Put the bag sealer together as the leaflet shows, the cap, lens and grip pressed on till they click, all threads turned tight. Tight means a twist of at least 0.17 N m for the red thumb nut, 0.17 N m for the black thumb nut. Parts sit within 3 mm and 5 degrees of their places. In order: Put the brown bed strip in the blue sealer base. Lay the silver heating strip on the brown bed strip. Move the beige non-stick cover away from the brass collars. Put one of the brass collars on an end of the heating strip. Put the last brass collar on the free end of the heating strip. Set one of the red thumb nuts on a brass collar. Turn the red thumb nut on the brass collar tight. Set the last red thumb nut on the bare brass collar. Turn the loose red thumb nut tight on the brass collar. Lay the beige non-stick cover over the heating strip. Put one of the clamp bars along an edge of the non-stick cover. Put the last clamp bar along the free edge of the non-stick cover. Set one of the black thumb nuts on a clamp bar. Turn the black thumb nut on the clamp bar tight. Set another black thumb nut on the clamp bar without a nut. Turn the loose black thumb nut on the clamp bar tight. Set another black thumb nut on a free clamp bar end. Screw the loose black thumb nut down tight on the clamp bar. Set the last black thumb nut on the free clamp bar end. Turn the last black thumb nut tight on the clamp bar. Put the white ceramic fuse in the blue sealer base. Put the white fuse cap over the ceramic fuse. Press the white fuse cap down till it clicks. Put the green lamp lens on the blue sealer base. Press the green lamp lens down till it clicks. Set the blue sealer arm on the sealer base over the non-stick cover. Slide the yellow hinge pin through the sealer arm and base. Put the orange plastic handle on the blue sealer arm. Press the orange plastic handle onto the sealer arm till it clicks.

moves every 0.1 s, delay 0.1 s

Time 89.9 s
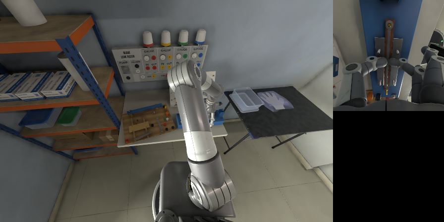C552 R577690386500600500511500401005t500483657i530594676m500511660r470594676e517560336

Rt500494500i500517491m500510500r500517491
Ri500522488m500506500r500521488
Ri500514491r500514490
Ri500512491r500512491
Ri500505496r500509493
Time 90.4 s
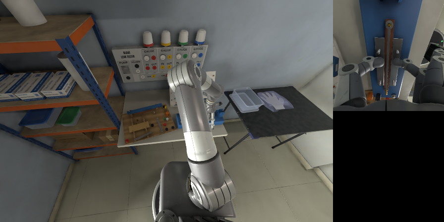C552 R577690386500600500511500401020t500477657i530617664m500520660r470618662e517560336

R500499500i500509492r500506496
R500495500i500505496r500503498
R500491499i500503497
R500487499
R500484500i500501499
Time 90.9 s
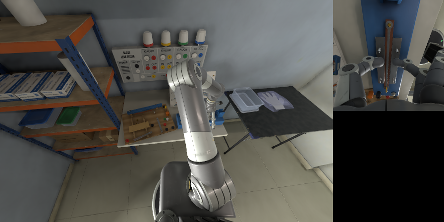C552 R577686386500600500511500401020t500477657i530622659m500520660r470625657e516558334

R500485500i500504497
R500489500
R500495500i500502498
hold
hold
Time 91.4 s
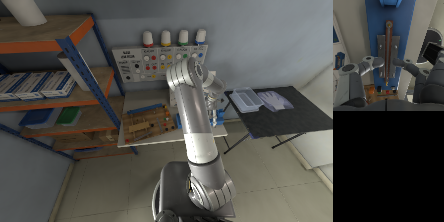C552 R577681386500600500511500401020t500477657i530625656m500520660r470625657e516556332

Rt500498503m500503503
Rt500483515m500518514
Rt500460522m500543521
Rt500443516m500557515
Rt500450506m500550504
R500499500t500465497m500530497
